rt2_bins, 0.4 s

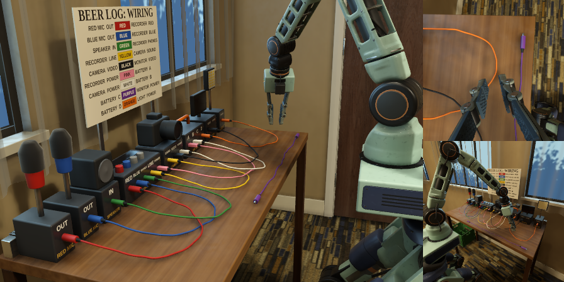R 397 -353 100, 12 -33 -94, -95 -32 0, 23. Base. Camera 87 1077 480, 35 -89 -30, -93 -35 -3

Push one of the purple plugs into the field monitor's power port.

0 88 65 118 127 127 73 213 128 128 128
